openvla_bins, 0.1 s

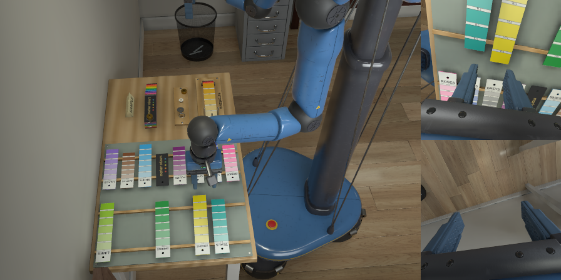R -79 -522 1779, 1 64 77, -6 76 -64, 94. L -17 121 1280, 1 64 77, -100 6 -4, 43. Base. Camera 1121, -1 -64 -77

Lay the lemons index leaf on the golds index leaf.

128 128 128 128 128 128 255 126 144 117 128 128 128 116 128 128 128
